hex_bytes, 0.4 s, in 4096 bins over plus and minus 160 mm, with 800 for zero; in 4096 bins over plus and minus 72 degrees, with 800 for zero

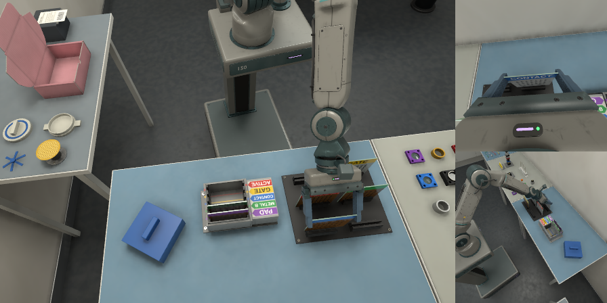R 209 647 170, 8 68 -73, -99 0 -11, 101. Camera 777, -5 88 48, 100 5 0

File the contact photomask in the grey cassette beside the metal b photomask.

A02A05519800800800333
